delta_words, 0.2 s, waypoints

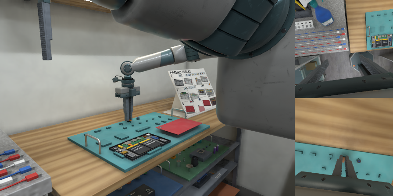R -97 312 1017, 0 100 0, 68 0 73, 12. L -270 -4 411, 0 100 0, 66 0 75, 128. Base. Camera 345, 0 20 98, 100 0 0

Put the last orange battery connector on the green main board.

R right 1 up 8 near 3 tipaway 0 close 2 L right 0 tipaway 0 B500500500
